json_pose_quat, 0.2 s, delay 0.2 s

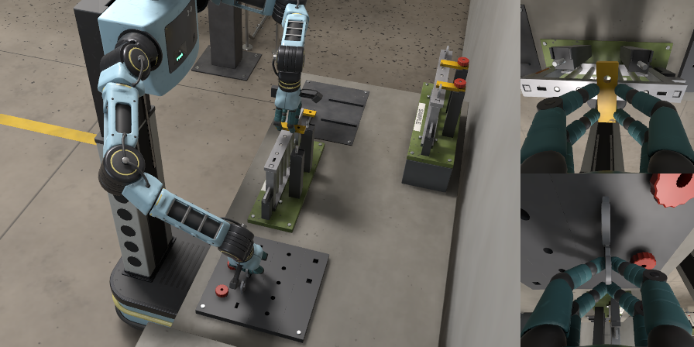R 436 -376 36, 0 47 -89, -100 0 0, 0, tips 19 -7 130, 19 8 131, -19 4 130, -19 -5 130. L 424 -12 219, -1 3 -100, 2 -100 -3, 17, tips 19 16 129, 19 -17 130, -19 -17 130, -19 16 130. Base. Camera 779 -1359 1319, -23 70 -68, 95 31 0
{"right": {"position": [0.436, -0.376, 0.036], "rotation": [0.169, -0.686, 0.687, 0.170], "gripper": 0.000, "thumb": [0.019, -0.007, 0.130], "index": [0.019, 0.008, 0.131], "middle": [-0.019, 0.004, 0.130], "ring": [-0.019, -0.005, 0.130]}, "left": {"position": [0.424, -0.012, 0.219], "rotation": [0.014, -1.000, -0.012, 0.006], "gripper": 0.017, "thumb": [0.019, 0.016, 0.129], "index": [0.019, -0.017, 0.130], "middle": [-0.019, -0.017, 0.130], "ring": [-0.019, 0.016, 0.130]}, "base": [0.000, 0.000, 0.000]}

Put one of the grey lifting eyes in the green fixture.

{"right": {"position": [0.435, -0.376, 0.046], "rotation": [0.169, -0.686, 0.687, 0.171], "thumb": [0.019, 0.007, 0.124], "index": [0.019, -0.015, 0.119], "middle": [-0.019, -0.015, 0.119], "ring": [-0.019, 0.013, 0.120]}, "left": {"position": [0.435, -0.059, 0.213], "rotation": [0.008, -1.000, -0.006, 0.000], "gripper": 0.002, "thumb": [0.019, -0.009, 0.115], "index": [0.019, 0.024, 0.101], "middle": [-0.019, 0.023, 0.102], "ring": [-0.019, -0.022, 0.103]}}
